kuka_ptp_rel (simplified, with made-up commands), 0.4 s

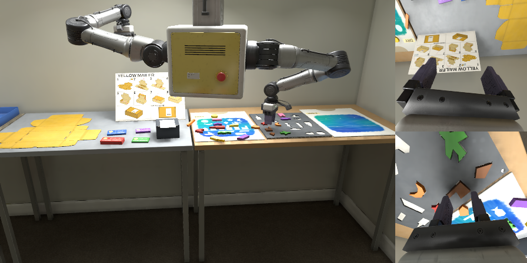R joints 77 63 -116 128 60 -66 4, 337 -286 66, 0 0 -100, -94 35 0, 40. L joints 6 102 12 108 108 -103 21, 366 515 446, 0 0 -100, 0 100 0, 94. Torso joints 389. Base. Camera -1267 -189 613, 92 17 -36, 18 -98 -1

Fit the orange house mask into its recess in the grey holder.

R: PTP_REL {A1 -1.73, A2 -10.03, A3 3.23, A4 -4.30, A5 1.49, A6 -1.92, A7 5.98}
L: PTP_REL {A1 0.09, A2 -0.07, A3 -0.04, A4 0.09, A5 -0.01, A6 -0.05, A7 0.08}
